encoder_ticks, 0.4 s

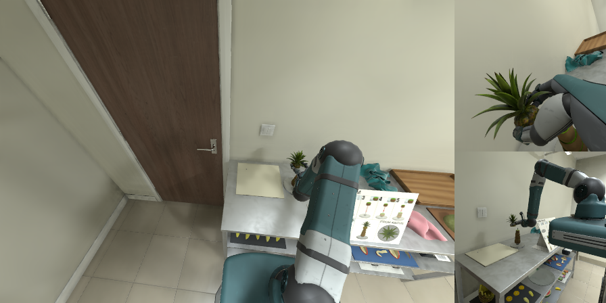R joints 19 55 115 -66 79, 661 -172 217, 90 31 -31, 33 -94 0, 42, tips 15 18 124, 24 71 125, 6 77 125. Torso joints 843. Base. Camera 21 181 919, 71 8 -70, 11 -99 0
2267,2673,3360,1296,2947,42,15,18,124,24,71,125,6,77,125,843,0,0,2048

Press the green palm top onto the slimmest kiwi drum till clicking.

2320,2684,3355,1291,2948,27,16,29,122,23,70,125,6,70,124,843,0,0,2048
